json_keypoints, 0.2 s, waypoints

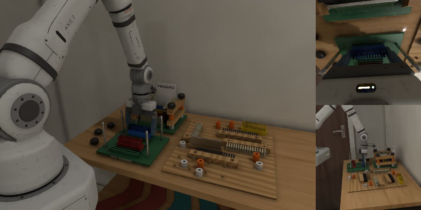R 500 129 51, -9 0 -100, 34 -94 -3, 99. Camera -41 -498 491, 66 65 -38, 69 -72 -2
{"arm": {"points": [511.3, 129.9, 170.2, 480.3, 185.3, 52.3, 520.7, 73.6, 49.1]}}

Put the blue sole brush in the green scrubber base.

{"arm": {"points": [506.9, 130.7, 167.5, 484.0, 179.7, 47.3, 521.1, 77.3, 47.8]}}
